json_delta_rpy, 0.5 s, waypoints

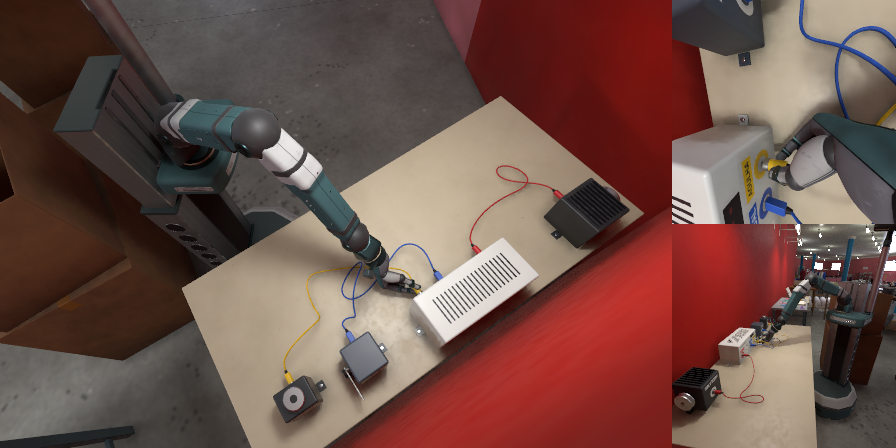R 677 -345 851, 93 -29 -21, -26 -15 -95, 3, tips 15 35 124, 16 59 126, 7 45 64. Base. Camera 568 -620 1844, -11 43 -90, 99 4 -10

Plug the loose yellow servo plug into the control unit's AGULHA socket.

{"arm": {"position": {"x": 12.8, "y": -15.1, "z": 3.9}, "rotation": {"roll": -0.2, "pitch": 0.0, "yaw": 0.1}, "grip": 0.01, "thumb": {"thumb_x": 5.0, "thumb_y": 27.9, "thumb_z": -12.0}, "index": {"index_x": 6.0, "index_y": -27.9, "index_z": -12.9}, "middle": {"middle_x": 0.0, "middle_y": 0.0, "middle_z": -0.6}}}
